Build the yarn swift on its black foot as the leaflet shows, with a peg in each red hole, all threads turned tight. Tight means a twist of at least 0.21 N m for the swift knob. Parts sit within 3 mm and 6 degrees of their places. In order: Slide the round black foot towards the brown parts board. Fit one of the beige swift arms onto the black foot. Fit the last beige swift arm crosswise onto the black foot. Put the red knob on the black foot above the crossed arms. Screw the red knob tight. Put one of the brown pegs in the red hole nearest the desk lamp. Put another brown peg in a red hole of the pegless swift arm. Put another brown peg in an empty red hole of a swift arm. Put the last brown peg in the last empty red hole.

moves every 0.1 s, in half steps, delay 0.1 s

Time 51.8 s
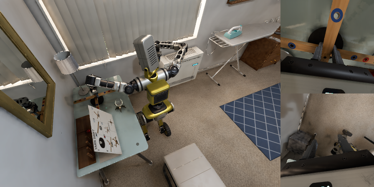C550 R533752588500600500589500455064e596691552 L365781485500600500535500406027e393679438

hold
L500504500
L500512500502500499500
L500518500
L500518500
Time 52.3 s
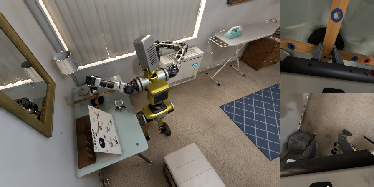C550 R533752588500600500589500455064e596691552 L365783485501600501535501406027e393680438

L500512500500500500500
L500508500
L500506500
hold
hold
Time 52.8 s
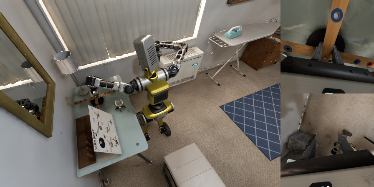C550 R533752588500600500589500455064e596691552 L365786485501600501534501406027e392682439

L498500501
hold
L499500498
L500498497
L503500497
L503500500
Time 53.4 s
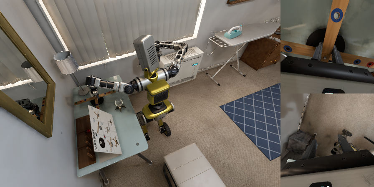C550 R533752588500600500589500455064e596691552 L365786485501600501534501406027e392682439

L501500502
L500502503
L500504503
L500506500
L500508500
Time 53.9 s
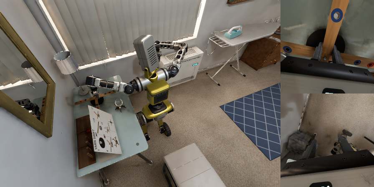C550 R533752588500600500589500455064e596691552 L365787485501600501535501406027e392683440

L500506500
hold
hold
L500502500500500500516
hold
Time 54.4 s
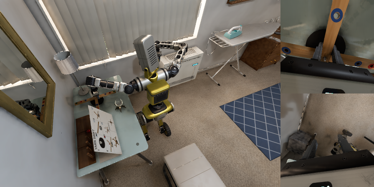C550 R533752588500600500589500455064e596691552 L365788485501600501535501406027e392683440

hold
hold
L500486500
L500462500
L488446489
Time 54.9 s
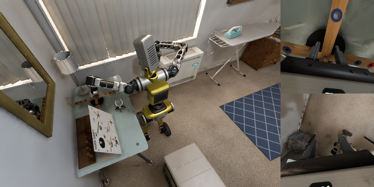C550 R533752588500600500589500455064e596691552 L365786485501600501535501406043e392683440

L466444471
L445456452
L433474441
L429494432
L432510427499502498500
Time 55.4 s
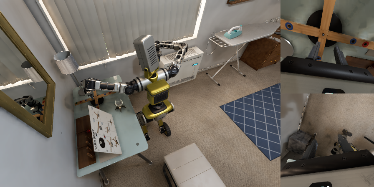C550 R533752588500600500589500455064e596691552 L352775474501600501535501406043e394681430

L439524423498504501500
L445534424498506501500
L454538419498506501500
L466538411498506501500
L479528408
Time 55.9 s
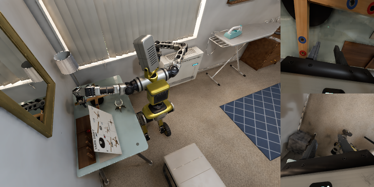C550 R533752588500600500589500455064e596691552 L337783453501600501530500405043e392692422

L494518404498504501500
L505510402498506501500
L514502400500506500500
L524496400500504500500
L530492401498504501500
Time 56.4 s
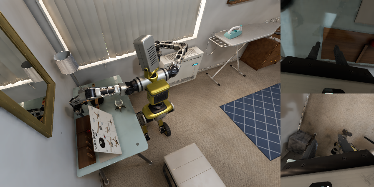C550 R533752588500600500589500455064e596691552 L338786426501600501526501403043e395690414

L535492401498506501500
L541492405497506500500
L545494406499504498500
L549496411500504500500
L549498421500506500500
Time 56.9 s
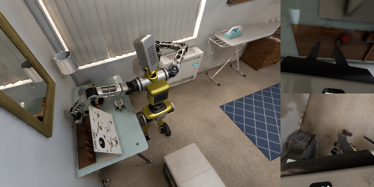C550 R533752588500600500589500455064e596691552 L348784400500600501521501402043e401682407

L546498434
L533500455497502500500
L515500480
hold
hold
